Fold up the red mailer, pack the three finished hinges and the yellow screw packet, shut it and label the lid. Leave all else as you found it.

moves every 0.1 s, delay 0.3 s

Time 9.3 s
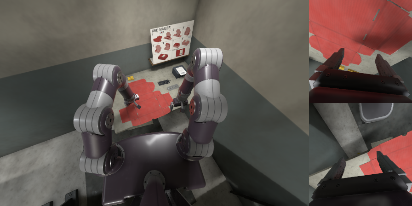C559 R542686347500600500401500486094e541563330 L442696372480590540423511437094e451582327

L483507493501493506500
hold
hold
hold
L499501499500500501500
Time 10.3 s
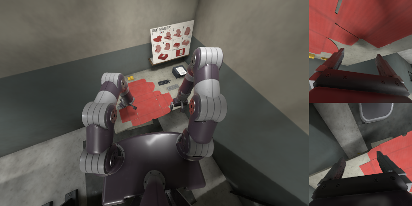C559 R542686348500600500401500486094e541563330 L424704371453581535440500420094e450592331

R472524581522507501500
R467524588525509501500
R464520586526510501500
R465517574525510500500
R470514557521510500500
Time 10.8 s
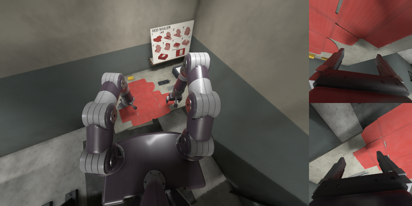C559 R532695377500597525400501495094e532578341 L424704371453581535440500420094e450592331

R479509537515508500500
R488505520510504500500
R495502507
hold
R500500500501500500500
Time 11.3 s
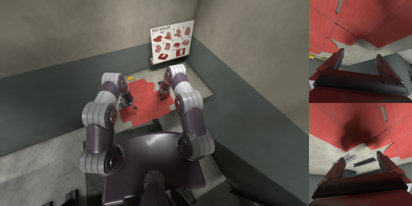C559 R518704409507583556401500512094e521596346 L424704371453581535440500420094e450591330

hold
R500502499500500500460 L500502499500500500460
R501507498500500500460 L500507499500500500460
R501513498500500500460 L500512499500500500460
R501516498500500500460 L500515500501500500460
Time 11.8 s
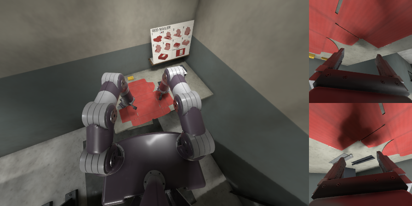C559 R517704410507581558401500512094e520596346 L424704371453581535440500420094e450592331

R500515498500500500460 L500515500501500500460
R500511498500500500480 L500511500500500500486
R500508499 L500507499
R501505499 L500505499
R501504499 L500505498
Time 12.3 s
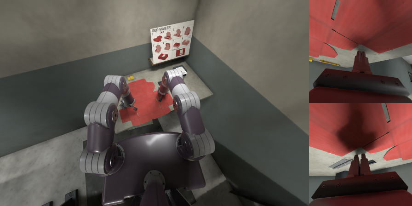C559 R517710409508581558401500513000e520603347 L424710371453581535440500420000e450598332

hold
hold
B496499500
B484496500
B469492500
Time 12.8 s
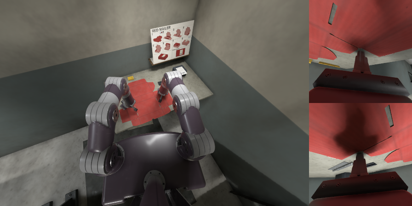C559 R517712410507581558401500512000e520604347 L424712372453581536440500420000e450600333

B458489499
B455489499
R503503493 B461491500
B475494500
hold
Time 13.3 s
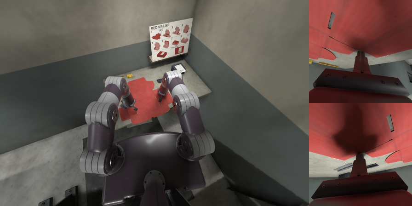C559 R518712409507581558401500513000e522603343 L424712371453580536440500420000e452599328

L498505504499500499500
hold
R499504500500500500500
L499505500
R500504499
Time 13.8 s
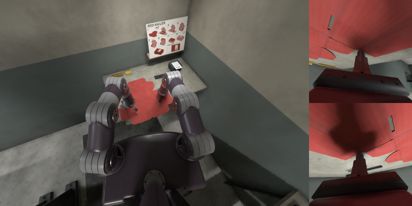C559 R518712410508581558401500513000e520604347 L424711371453581536440500420000e450599333

hold
hold
R500489500500500500540 L499492500
R500477499500499499540 L498483502500502500500
R503475494503497495540 L497481506503510501500
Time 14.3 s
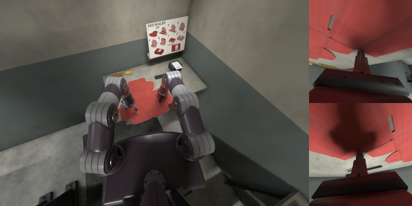C559 R517712411508581559401500513000e520604348 L424711372453581536440500420000e450599333

R507481486505494490519 L496486508504518501500
R512488480507490485500 L493490512505522501500
R515494477509487481500 L490494516505524501500
R515498476509487479500 L490496518505524501500
R514498476510487479500 L492497517505524501500
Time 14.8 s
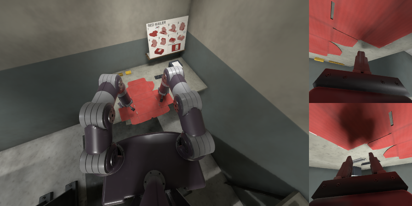C559 R520701405512575565401513504050e519594345 L422703375462578549423502436000e444592329

R514498475510486479500 L493497515505524501500
R515498474510486479500 L493497514506525501500
R515498474510487479500 L493497513506525501500
R514498474510487479500 L493497514505524501500
R514498475510486480500 L493498515505524501500
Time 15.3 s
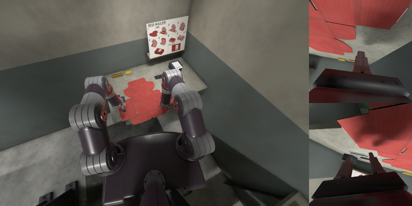C559 R529699391519554582418554483050e518599343 L417701385490571569402503482000e429594326

R514498475510486480500 L494499515506524501500
R513499474511486479500 L495500514506524501500
R512502474511487479500 L497502513506524500500
R511508478511489479500 L499505513507524498500
R510514484512491479500 L501506512508523496500
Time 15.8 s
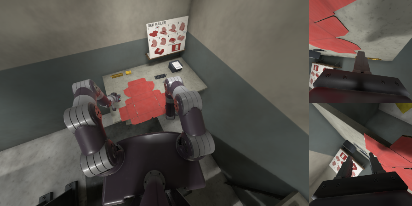C559 R536698378513533594450584478050e524613343 L414700394521565574404500527000e415599325

R508522489513493478500 L503508513509523495500
R505528492513496478500 L504509512508521495500
R498528492512496481500e503547474 L502507506505513497500
R487524491510494485500e496535469
R469514489506491492500e481518473 Le500501501
